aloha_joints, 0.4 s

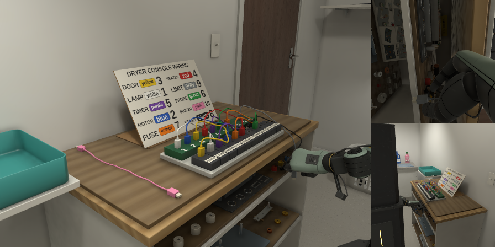R joints 32 -3 77 -71 -75 47, 263 -378 741, -68 -39 -62, 34 -92 20, 16, tips 19 32 149, 21 80 150, 8 53 90, -13 48 80. Torso joints 697. Base. Camera 1303 -68 1267, -74 -59 -32, -63 78 0
[0.558, -0.047, 1.342, -1.236, -1.303, 0.813, 0.13, 0.019, 0.032, 0.149, 0.021, 0.080, 0.150, 0.008, 0.053, 0.090, -0.013, 0.048, 0.080, 0.697, 0.000, 0.000, 0.000]

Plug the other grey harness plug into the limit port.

[0.619, -0.055, 1.305, -1.261, -1.221, 0.844, 0.13, 0.019, 0.032, 0.149, 0.020, 0.081, 0.150, 0.008, 0.053, 0.090, -0.013, 0.048, 0.080, 0.697, 0.000, 0.000, 0.000]
